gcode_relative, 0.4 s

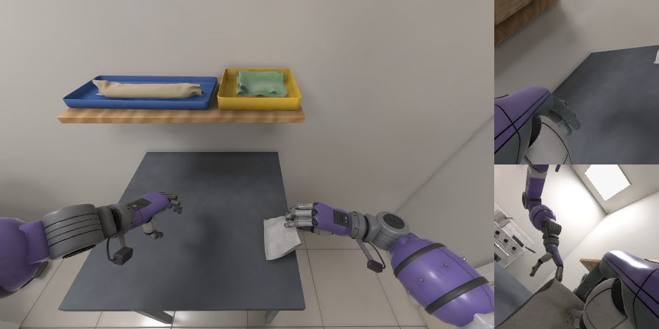R 412 -117 95, 26 76 -59, 0 61 79, 0, tips 16 43 122, 21 56 125, 4 56 124, -13 52 122. L 424 213 88, 13 -6 -99, -90 42 -14, 59, tips 15 -10 124, 21 -84 126, 4 -84 125, -13 -85 121. Base. Head 0 45. Camera 166 0 561, 71 0 -70, 0 -100 0

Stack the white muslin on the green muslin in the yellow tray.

T1 G91 G1 X7.6 Y8.4 Z43.4 A-1.5 B0.0 C0.0 S0.0
T2 G91 G1 X0.0 Y0.0 Z0.0 A0.0 B0.0 C0.0 S59.7
